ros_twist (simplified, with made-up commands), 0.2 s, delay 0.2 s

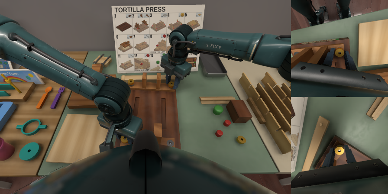R 538 -113 64, 0 0 -100, -74 -68 0, 32. L 293 66 67, 0 -1 -100, 40 91 -1, 32. Base. Head 0 51. Camera 105 0 504, 63 0 -78, 0 -100 0

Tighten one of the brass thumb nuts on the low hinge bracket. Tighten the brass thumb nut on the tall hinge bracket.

right_twist: {linear: {x: 0.000, y: 0.000, z: 0.000}, angular: {x: 0.01, y: 0.01, z: 2.25}}
right_gripper: {position: 0.032}
left_twist: {linear: {x: 0.001, y: 0.000, z: 0.003}, angular: {x: 0.02, y: 0.01, z: 2.25}}
left_gripper: {position: 0.032}
cmd_vel: {linear: {x: 0.000, y: 0.000}, angular: {z: 0.00}}
head: {pan: 0.00, tilt: 0.00}
